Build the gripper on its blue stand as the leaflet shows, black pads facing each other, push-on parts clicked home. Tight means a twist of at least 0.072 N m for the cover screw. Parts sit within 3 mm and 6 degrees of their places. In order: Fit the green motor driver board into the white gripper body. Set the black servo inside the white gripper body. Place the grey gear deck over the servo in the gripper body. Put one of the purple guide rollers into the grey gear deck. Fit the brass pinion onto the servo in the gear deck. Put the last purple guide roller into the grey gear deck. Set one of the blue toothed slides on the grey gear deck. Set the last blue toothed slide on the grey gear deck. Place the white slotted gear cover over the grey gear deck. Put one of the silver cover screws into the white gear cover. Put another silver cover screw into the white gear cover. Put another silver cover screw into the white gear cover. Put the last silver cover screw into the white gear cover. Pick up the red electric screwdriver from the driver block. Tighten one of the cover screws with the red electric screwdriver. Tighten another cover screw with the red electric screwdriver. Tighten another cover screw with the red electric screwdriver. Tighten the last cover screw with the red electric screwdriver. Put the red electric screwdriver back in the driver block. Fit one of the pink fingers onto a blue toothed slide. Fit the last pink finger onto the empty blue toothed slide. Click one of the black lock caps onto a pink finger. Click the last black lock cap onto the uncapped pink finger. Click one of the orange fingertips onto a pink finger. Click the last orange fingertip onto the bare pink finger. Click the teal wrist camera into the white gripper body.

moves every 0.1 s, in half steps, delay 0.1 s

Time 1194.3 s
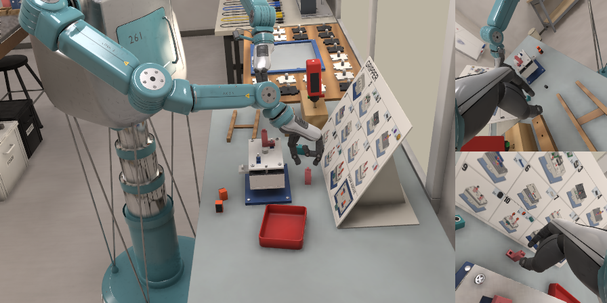C531 R536680537499600500598501480018t515524624i515570625m507544574e444615519 L513663609500600500500500600016t515475625i515432626m507456574e498600700

R474414483500494513500 L525502440500470500500
R466404479500490513500 L528504435499466498500
R458402473499488511500e486462435 L529504432499464498500
R446410466499488509500 L529508430500462500500
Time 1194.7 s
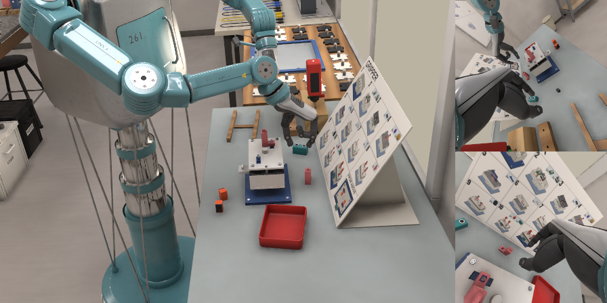C531 R529662533492600499599508486018t515523624i515570625m507544574e441609507 L518663596500600500477500597016t515475625i515431626m507456574e499614688

R436422461499488509500 L530510428500462500500
R423446453500484506500 L528512429501462498500
R413470447499482504500 L528512429501462498500
R405500443501482502500 L526512429499462498500
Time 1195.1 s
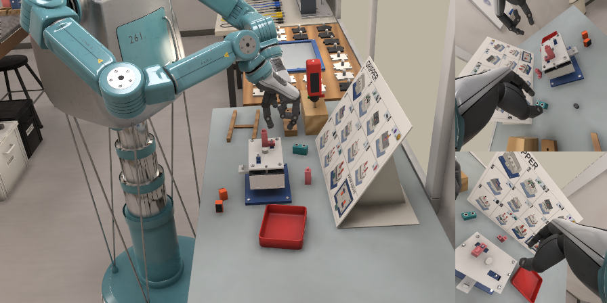C531 R514647524488599496599512496018t515523624i515570625m507544574e429606492 L524666581499600501451499587016t515475625i515431626m507456574e499626670

R405522443501482502500 L524514430499464498500
R408536445502480499500 L524514430499464498500
R412544445503478497500e391498452 L524516430500464500500
R412548445503478497500 L522518430500462500500
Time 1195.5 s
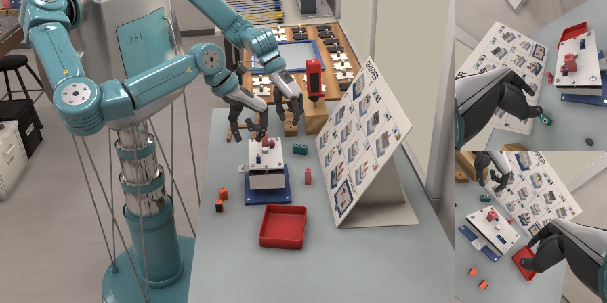C531 R497651514489599495599511508018t515523624i515570625m507544574e413608483 L529668567499600500431500573016t515475625i515431626m507456574e498631656

R412548445505478494500 L522518430501462498500
R415540447506478494500 L522520430501464498500
R418534450506478494500 L520522429499464498500
R428522457506480494500 L515526435499464498500
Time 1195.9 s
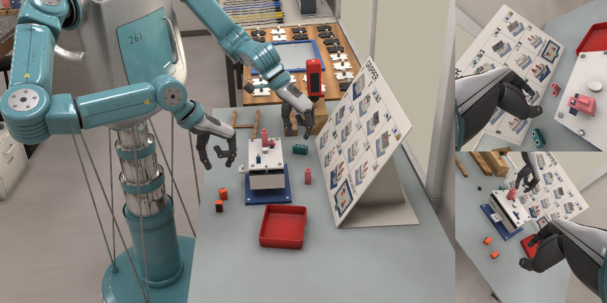C531 R476661502495600497596506526018t515523624i515570625m507544574e384603476 L534672550499600500412499548016t515475625i515431626m507456574e494633630

R440512462505482494500 L513528441499468498500
R455502470503486495500 L509530455499472498500
R468498478503492497500 L507534469499478498500e495476451
R484498490504496499500 L504534484500488500500e507480475
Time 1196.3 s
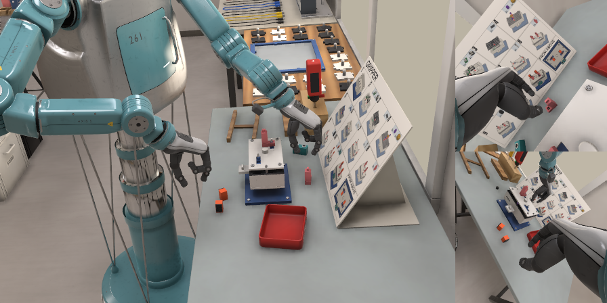C531 R464663495500600499593500538018t515523624i515570625m507544574e373597475 L536678539500600500404500526017t515475625i515431626m507456574e490628615

R495498497 L503530497500494500500e503492491
L501520502e499500498
hold
hold
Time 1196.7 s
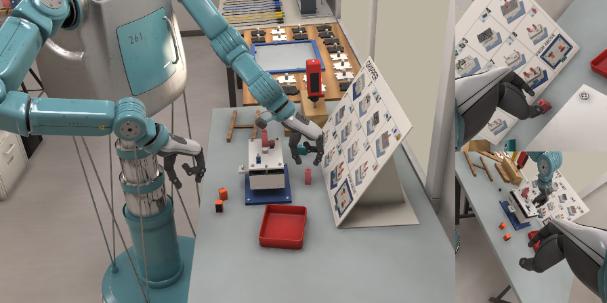C531 R463663494500600501592500539018t515523624i515570625m507544574e372597475 L536683537500600500402500522017t515475625i515431626m507456574e491627613

hold
R484502509 L500490500501506502500
R467502521 L500478500500514506500
R454500529 L500468500500522506500
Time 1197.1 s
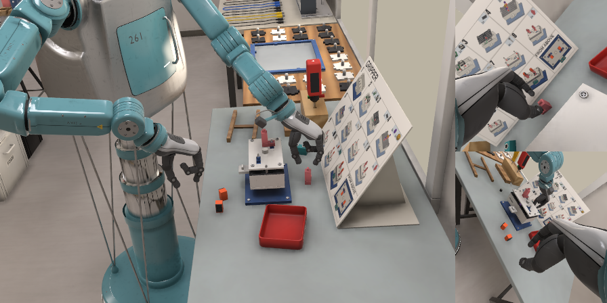C531 R460663496500600501592500539018t515523624i515570625m507544574e371596475 L536682537499600500403499525017t515475625i515431626m507456574e491627614

R447500533 L500464500502528506500
R449500530 L498462499501532504500
R456500526 L498462499501534502500
R467502521 L496462501500534500500
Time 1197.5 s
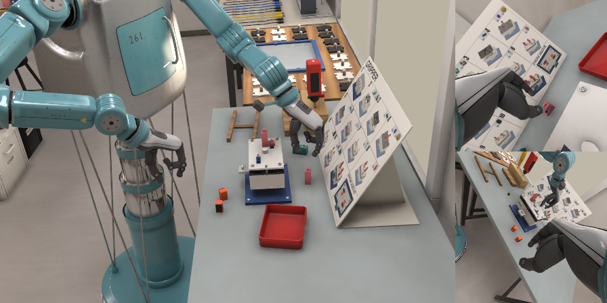C531 R450663502500600500592500539018t515523624i515570625m507544574e363591476 L536674537496600501411495545017t515475625i515431626m507456574e495626618

R476502516 L496462499500534500500
R486500509 L496464499499534498500
L493464498498534499500
R500500500 L491468499498532499500
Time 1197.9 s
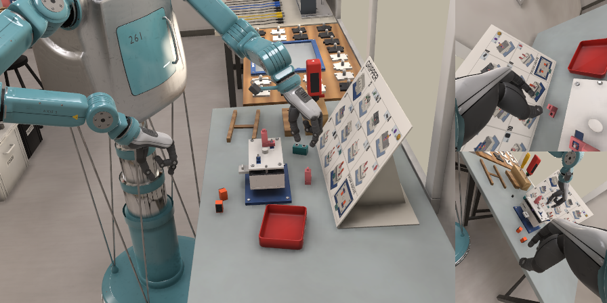C531 R446663505500600501592500539018t515523624i515570625m507544574e360588476 L534665537497600502427497569017t515475625i515431626m507456574e501625624

L492470500497528497500
L487476500497524497500
L485482500498520499500
L485486500500516500500
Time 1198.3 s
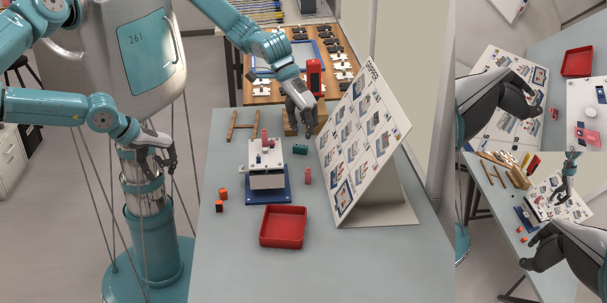C531 R446663505500600501592500539018t515523624i515570625m507544574e360588476 L532660537500600500440500580017t515475625i515431626m507456574e503624627

L490490501500510500500
L494496500500506500500
L498498501
hold
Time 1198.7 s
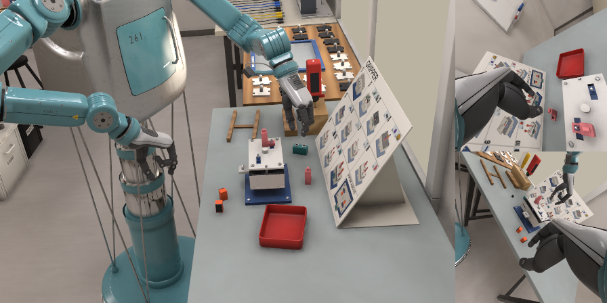C531 R446663505500600501592500539018t515523624i515570625m507544574e360588476 L531659537500600500446500584017t515475625i515431626m507456574e504623628

hold
B501500500
B508505500
B518512501
B525517501
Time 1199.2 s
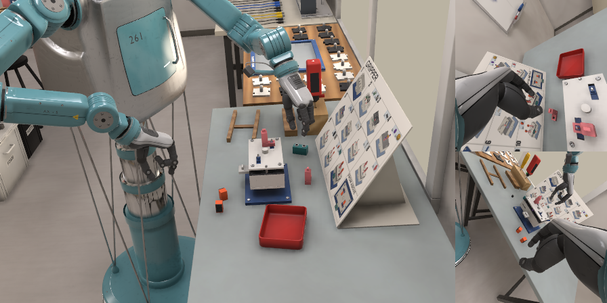C531 R448663505501600501592499539018t515523624i515570625m507544574e364588476 L532658537500600500446500584017t515475625i515431626m507456574e508623628

B523515501
B512508500
hold
hold
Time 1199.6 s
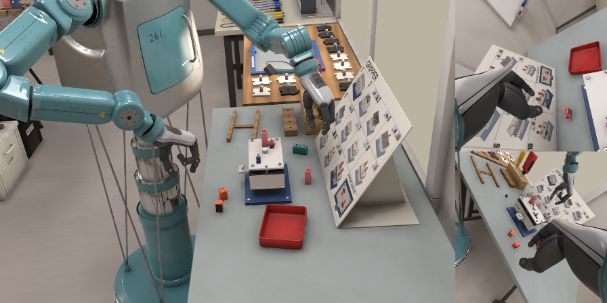C531 R459663505500600501592500539018t515523624i515570625m507544574e372589476 L544659538499600500445500584017t515475625i515431626m507456574e516623629

hold
hold
hold
hold
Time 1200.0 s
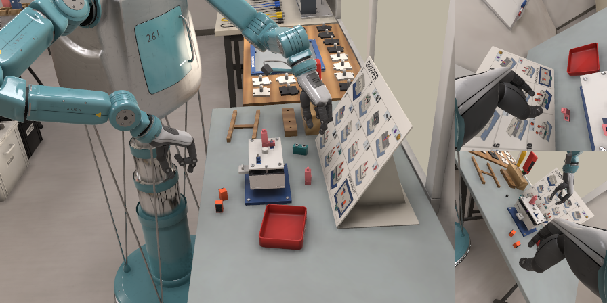C531 R458663505500600501592500539018t515523624i515570625m507544574e371589476 L542659538500600500445500584017t515475625i515431626m507456574e515623628

L496506499500508500500
L496516499500516500500
L494524502500522500500
L492528500500528500500
